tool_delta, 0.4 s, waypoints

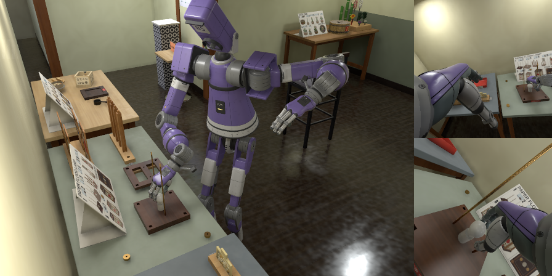R -233 999 1190, -31 95 -1, -63 -21 -75, 42, tips 15 19 124, 23 77 125, 6 75 125, -10 40 65. L 269 605 1109, -41 91 6, 66 26 70, 96, tips 15 12 123, 21 -106 124, 4 -106 125, -13 -107 122. Base. Camera 1095, -1 51 86, 100 2 0

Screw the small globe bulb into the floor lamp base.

R501499501497504486490t500506500i500499500m500493501r500500501 L500500500 B500500500
